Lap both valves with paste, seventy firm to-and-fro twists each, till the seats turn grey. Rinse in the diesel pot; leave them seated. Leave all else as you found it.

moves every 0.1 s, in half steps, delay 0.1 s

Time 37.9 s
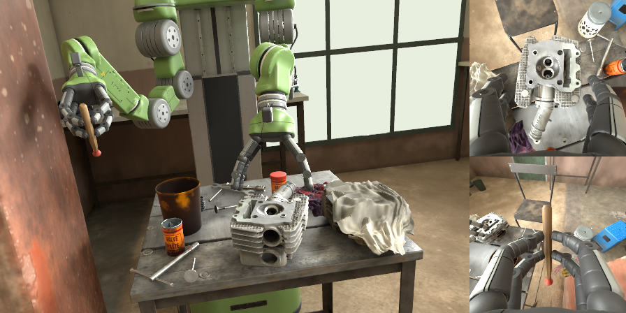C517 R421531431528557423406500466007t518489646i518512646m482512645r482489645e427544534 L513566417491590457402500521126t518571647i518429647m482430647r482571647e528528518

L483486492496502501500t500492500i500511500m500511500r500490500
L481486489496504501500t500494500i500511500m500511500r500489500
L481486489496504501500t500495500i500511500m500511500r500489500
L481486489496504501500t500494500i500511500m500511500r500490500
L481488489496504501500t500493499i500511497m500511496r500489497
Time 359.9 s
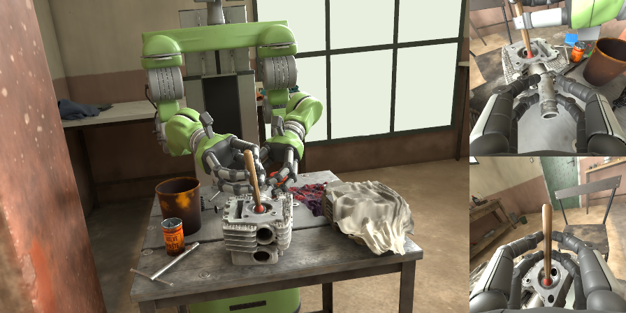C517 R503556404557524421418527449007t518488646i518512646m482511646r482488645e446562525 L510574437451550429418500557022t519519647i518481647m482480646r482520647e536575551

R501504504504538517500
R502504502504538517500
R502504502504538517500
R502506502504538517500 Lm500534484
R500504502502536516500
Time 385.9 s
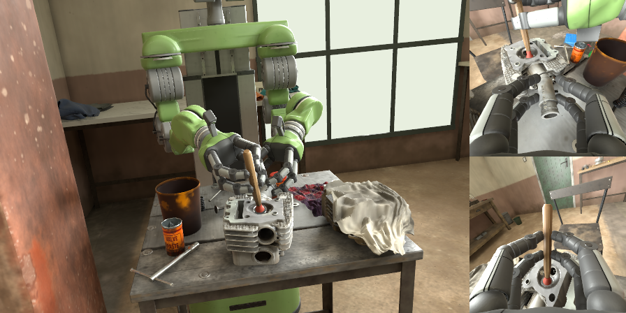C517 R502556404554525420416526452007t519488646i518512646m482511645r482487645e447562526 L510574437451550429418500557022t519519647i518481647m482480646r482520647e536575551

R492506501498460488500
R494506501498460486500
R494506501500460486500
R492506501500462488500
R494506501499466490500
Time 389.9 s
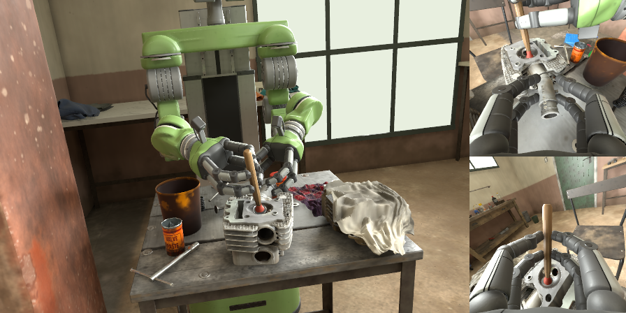C517 R502556404566521428425530441007t518488646i518512646m482511646r482488645e444564521 L510574437451550429418500557022t519519647i518481647m482480646r482520647e536575551

R501504504504538517500
R501504504504536517500
R502504502504536517500
R502504502504538517500 Lm500534484
R502504502502538518500
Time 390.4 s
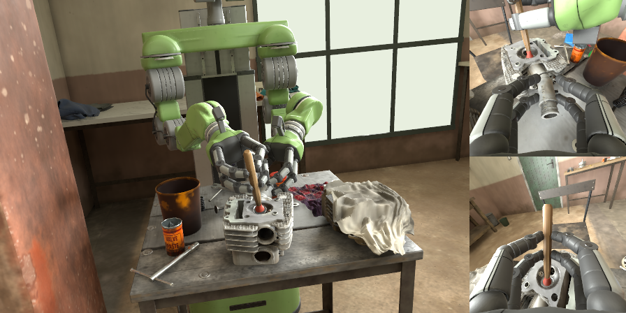C517 R503556404534530411407520470007t519488646i518512646m482511646r482487645e450561527 L510574437451550429418500557022t519519647i518481647m482480646r482520647e536575551

R502504502502538518500
R500504502502536516500
R498504502503524510500
hold
hold
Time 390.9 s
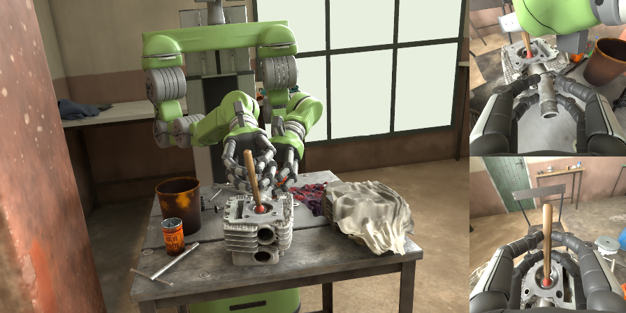C517 R503556404506534406400509497007t518488646i518512646m482510645r482487645e458559524 L510574437451550429418500557022t519519647i518481647m482480646r482520647e536575551

hold
R494506501499484496500
R492506501499470490500
R490506501498464488500
R490506501498462488500
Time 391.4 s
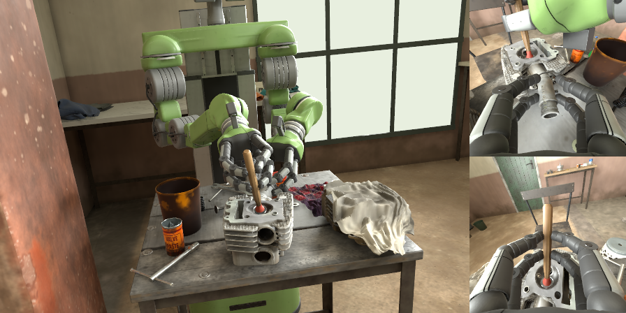C517 R503556404520532408402514484007t519488646i518512646m482510645r482487645e455559526 L510574437451550429418500557022t519519647i518481647m482480646r482520647e536575551

R490506501498462486500
R492506501498462486500
R492506501498462488500
R492506501498462488500
R492506501500462486500
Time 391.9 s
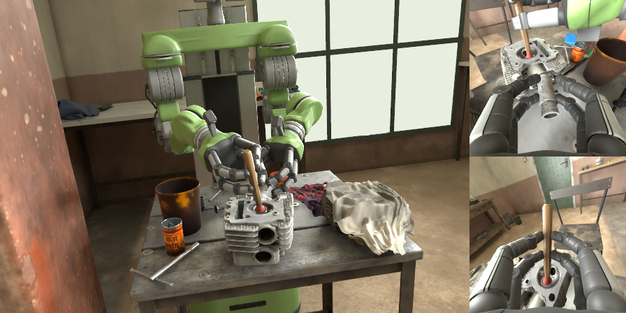C517 R503556404554525420416526452007t519488646i518512646m482510645r482487645e447562526 L510574437451550429418500557022t519519647i518481647m482480646r482520647e536575551

R492506501500462486500
R492506501498460488500
R494506501498460488500
R494506501500460486500
R492506501500466488500
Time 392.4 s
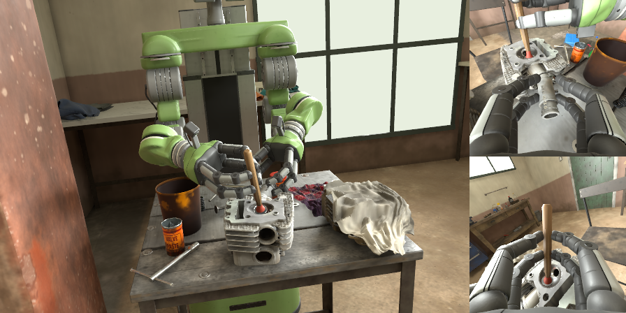C517 R502556404581514443442534426007t519488646i518511646m482511646r482488645e442565516 L510574437451550429418500557022t519519647i518481647m482480646r482520647e536575551

R495504503500492498500
R499504506503520510500
R501502510504532517500
R501502508504536517500
R501504506504536517500
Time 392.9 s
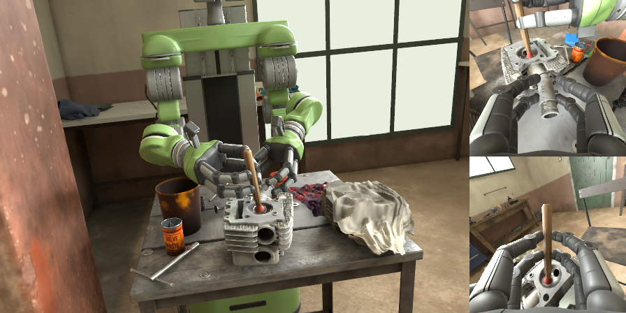C517 R502556404576516437435533431007t518488646i518511646m482511646r482488645e442565516 L510574437451550429418500557022t519519647i518481647m482480646r482520647e536575551

R501504504506536517500
R501504504506538517500
R501504504504538517500
R501504504502536516500
R502504502504536517500
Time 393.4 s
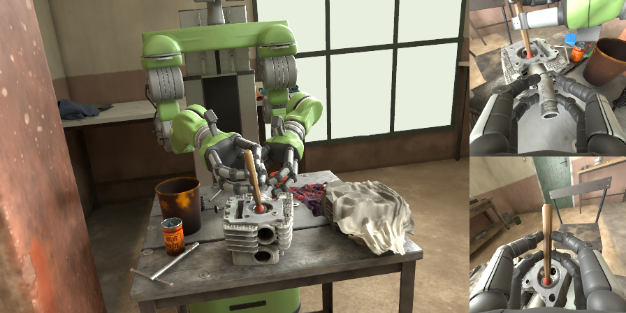C517 R503556404547527416412524458007t518488646i518512646m482511646r482488645e447561526 L510574437451550429418500557022t519519647i518481647m482480646r482520647e536575551

R500504502504538517500
R500504502502540516500
R502506502502538516500
R500504502502532514500
R496506501501508504500
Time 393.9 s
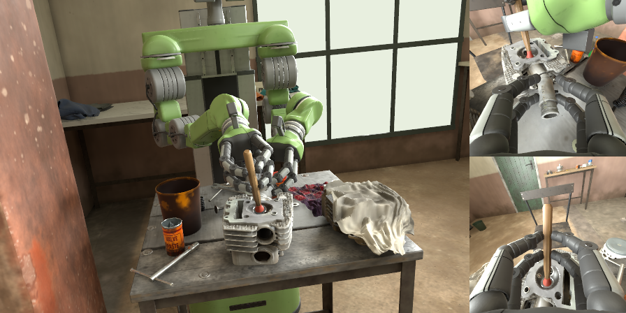C517 R503556404513533406401512490007t518488646i518512646m482511645r482487645e455560526 L510574437451550429418500557022t519519647i518481647m482480646r482520647e536575551

R492506501501480494500
R490506501500466488500
R490506501498464488500
R492506501498464488500
R492506501498462486500
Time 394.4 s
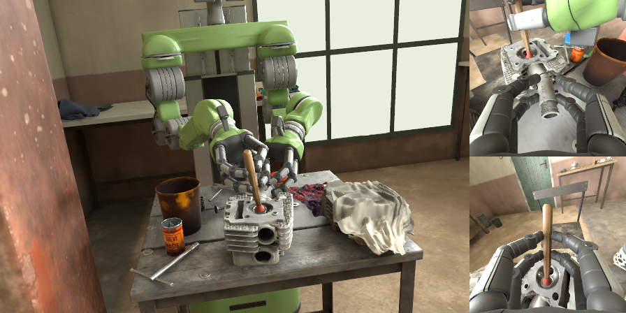C517 R503556404531530410405518474007t519488646i518512646m482510645r482487645e451560527 L510574437451550429418500557022t519519647i518481647m482480646r482520647e536575551

R490506501498462486500 Lm500534485
R492506501498462486500
R492506501498462488500
R492506501498460488500
R492506501498460486500
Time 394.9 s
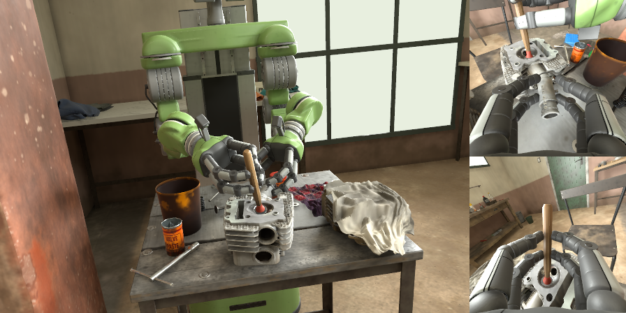C517 R502556404566521427425530441007t519488646i518512646m482511646r482487645e445564523 L510574437451550429418500557022t519519647i518481647m482480646r482520647e536575551

R492506501500460486500
R492506501500462488500
R494506501499466490500
R495504503500492498500
R499504506503520508500
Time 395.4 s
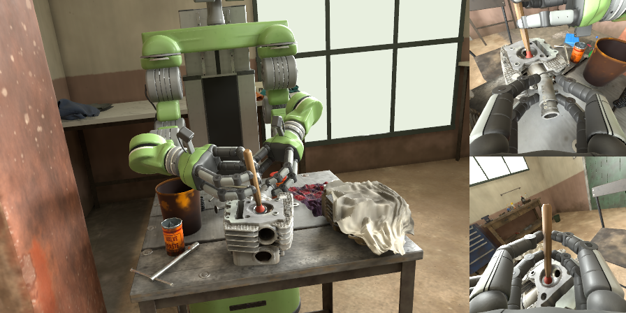C517 R502556403586510450450536421007t518488646i518511646m482511646r482488645e441564511 L510574437451550429418500557022t519519647i518481647m482480646r482520647e536575551

R501502510504532515500
R501502508504536517500
R501504506504536517500
R501504504506536517500
R501504504506536517500
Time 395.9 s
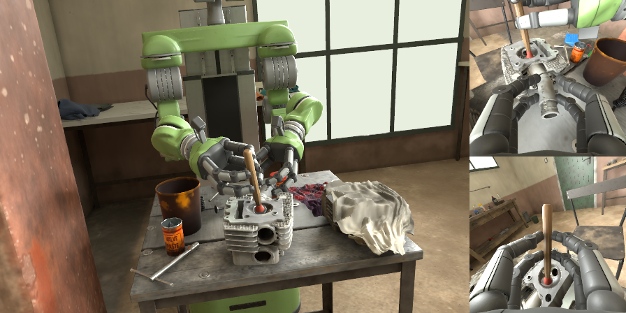C517 R502556404566520427425530441007t518488646i518512646m482511646r482488645e444564521 L510574437451550429418500557022t519519647i518481647m482480646r482520647e536575551

R501504504504538517500
R501504504504538517500
R501504504504538517500
R502504502502538516500
R502504502502538516500
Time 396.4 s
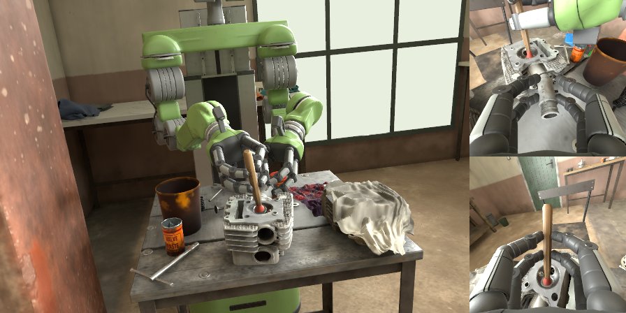C517 R503556404534530411406519471007t518488646i518512646m482511646r482487645e450561527 L510574437451550429418500557022t519519647i518481647m482480646r482520647e536575551

R502504502503538519500 Lm500534484
R500504500504536517500
R498504500501522510500
hold
hold
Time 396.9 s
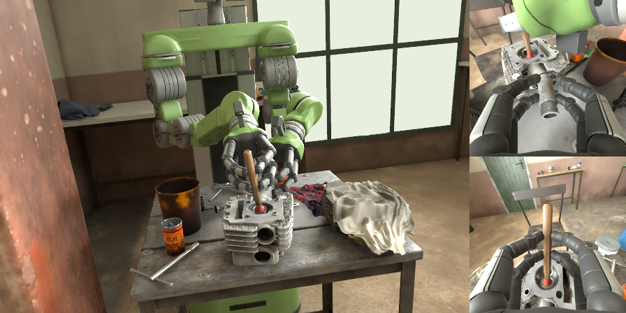C517 R503556404506533406400509497007t518488646i518512646m482510645r482487645e458559524 L510574437451550429418500557022t519519647i518481647m482480646r482520647e536575551

hold
R494506501501488496500
R494506501499474492500
R492506501499468490500
R492506501500468488500
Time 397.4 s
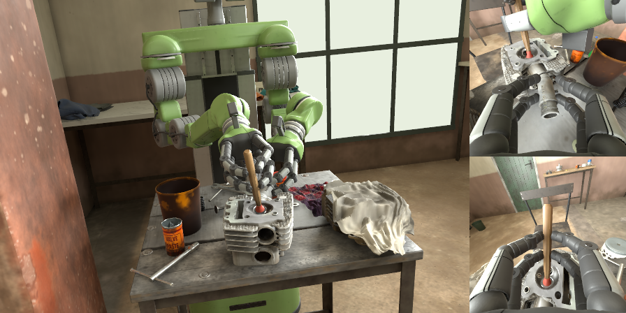C517 R503556404519532407402514485007t519488646i518512646m482510645r482487645e455559525 L510574437451550429418500557022t519519647i518481647m482480646r482520647e536575551

R494506501498468488500
R494504499497466490500
R496504499498466488500
R496504501498468488500
R496502501499480494500
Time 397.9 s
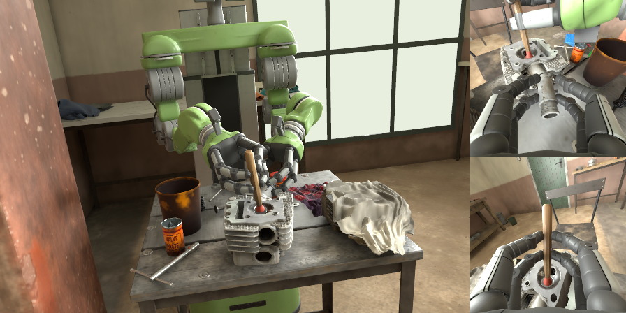C517 R503556404549526417413524457007t518488646i518511646m482511645r482488645e448561526 L510574437451550429418500557022t519519647i518481647m482480646r482520647e536575551

hold
hold
hold
hold
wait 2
R496502501503500496500
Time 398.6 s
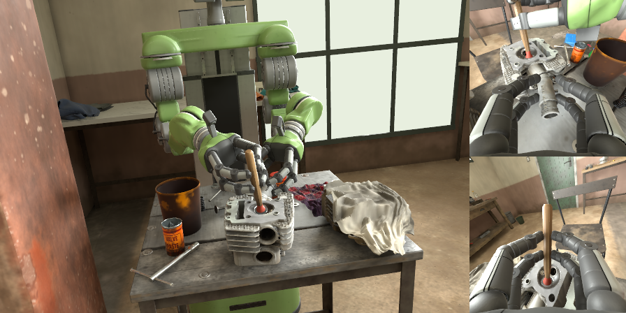C517 R503556404554525419416526452007t518488646i518512646m482511645r482487645e447562525 L510574437451550429418500557022t519519647i518481647m482480646r482520647e536575551

R492502499505502495500
R488502496507504491500
R484504496512506486500
R482506496512506484500
R482506496512506484500
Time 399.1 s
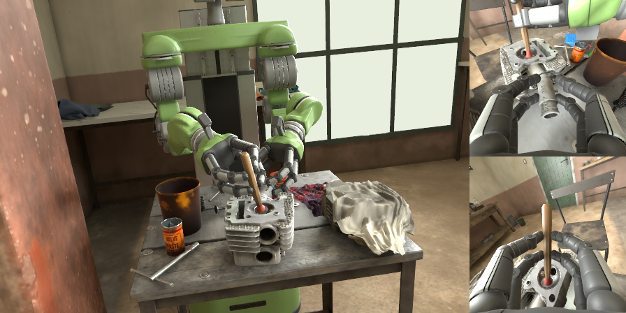C517 R502557403554525419417532455007t518488646i518511646m482511645r482488645e446562525 L510574437451550429418500557022t519519647i518481647m482480646r482520647e536575551

R484506496512506484500
R487506494510506485500
R491496495507504491500
R495486493
R497486495
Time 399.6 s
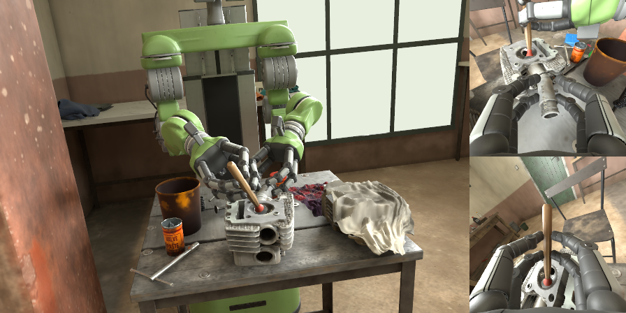C517 R498558401553526419421549464007t518488646i518511646m482511645r482488645e445561524 L510574437451550429418500557022t519519647i518481647m482480646r482520647e536575551

R498494500
hold
hold
hold
Lt500503500i500497500m500532485r500467482
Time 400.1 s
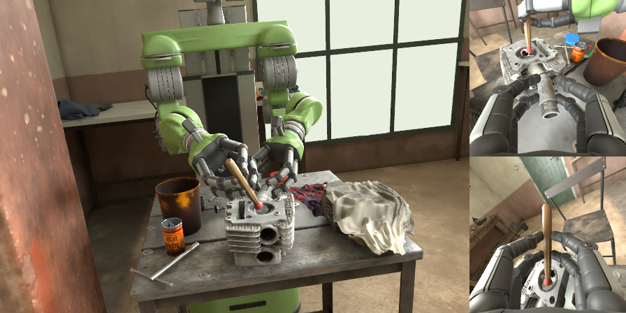C517 R498556400553526419421549464007t518488646i518511646m482511645r482488645e446560523 L510574437451550429418500557022t519519647i518481647m482480646r482520647e536575551

Lt500508500i500491500m500526487r500472484
Lt500510500i500489500m500522489r500476486
Lm500520490r500478487
Lm500519491r500480488
Lm500517493r500481490
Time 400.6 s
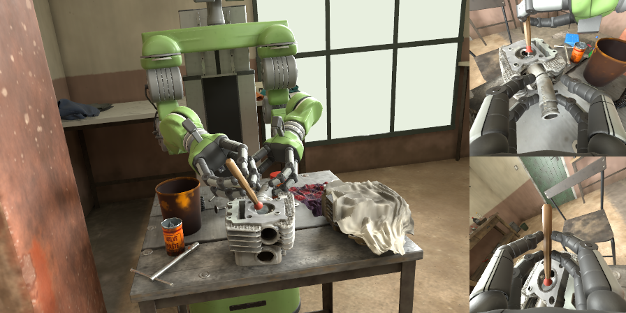C517 R498556400553526419421549464007t518488646i518511646m482511645r482488645e446560523 L510574437451550429418500557041t519529647i518472647m482480645r482520645e536576551

Lm500515494r500483491
Lm500513496r500484493
Lm500511497r500485494
Lm500509498r500486495
Lm500507499r500488495
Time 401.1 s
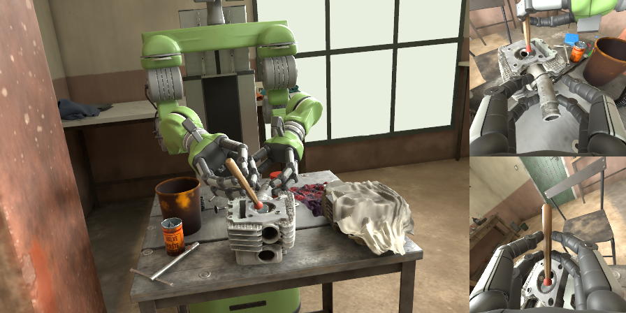C517 R498556400553526419421549464007t518488646i518511646m482511645r482488645e446560523 L510574437451551429418500557044t519530647i518470647m482480643r482522644e536576551

Lm500506500r500489496
Lm500504500r500491497
R500496502 L498496500m500503501r500493498
R500488502e500490500 L498488500m500502501r500494499e500490498
R500474502e500476500 L498472500m500500501r500496499e500474498
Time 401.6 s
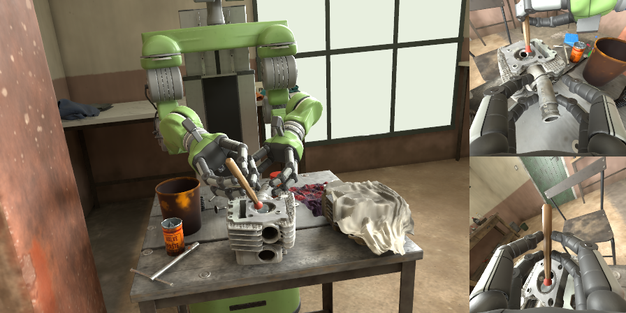C517 R498556400553526419421549464007t518488646i518511646m482511645r482488645e446560523 L510574437450550429418500557044t519530647i518470647m482478645r482521644e536575551

R500458502e500462498 L500456502m500499500r500498500e500462498
R500448502e500456498 L499450504m500494501r500506502e501456496
R500446502e500454498 L500450502m500492501r500511503e501456496
R498454502e500456498 L500454502r500510503e500456498
R498462502e500460500 L500462502r500507502e500458502
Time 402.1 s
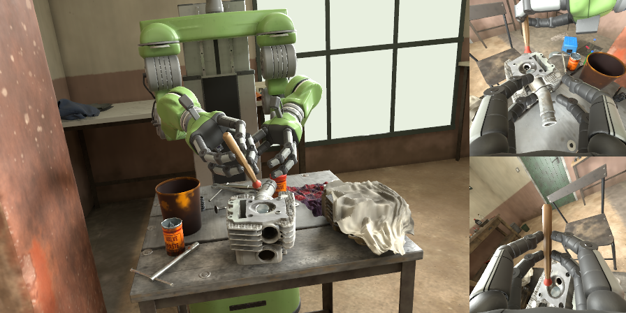C517 R498544400553526419421549464007t518488646i518511646m482511645r482488645e446550523 L509562437450550429418500558044t519530647i518470647m482473647r482525646e536566550

R500476502e500468502 L500476502m500498500e499468504
L500490502r500502500
R500498502
hold
hold
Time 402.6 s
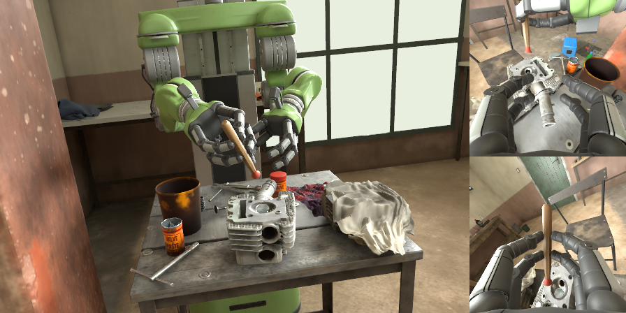C517 R498540400553526419421549464007t518488646i518511646m482511645r482488645e446544523 L509558437450550429418500558044t519530647i518470647m482470647r482530647e536559551

hold
R474482500e493506495 L497498492512496500500t500505500i500496500m500496500r500504500
R446468497e486516488 L495500481527492498500t500510500i500490500m500490500r500510500e497480445
R424456492e479518479 L494502473537484493500t500515500i500485500m500485500r500515500e493474422
R411452488e474514470 L492504467542478488500t500517500i500482500m500482500r500518500e485458417
R405444489e470498472 L491500464540472485500t500518500i500482500m500481500r500519500e478440424
